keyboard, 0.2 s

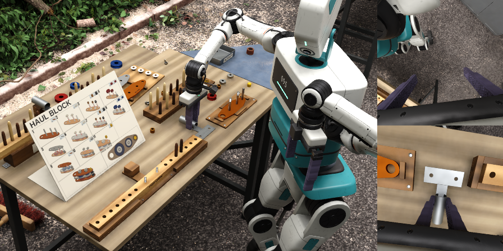R 74 1305 1696, 0 100 0, -59 0 -81, 29. L 358 998 1104, 0 100 0, 21 0 -98, 128. Base. Camera 1319, 3 61 79, 100 -5 0

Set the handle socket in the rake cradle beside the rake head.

R> a2 r24 s3 x29
